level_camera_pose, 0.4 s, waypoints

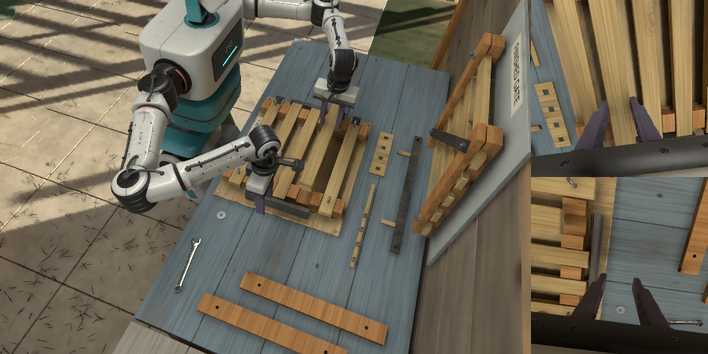R -1 895 558, 0 100 0, -37 0 -93, 48. L 215 905 865, 0 100 0, -93 -1 37, 39. Base. Camera 1023, 0 81 58, 100 0 0
R500724389500600500463500407048 L554726466500600500407499537039 B500500500

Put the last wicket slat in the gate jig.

R500724390500600500463500407048 L553729463500600500407500536028
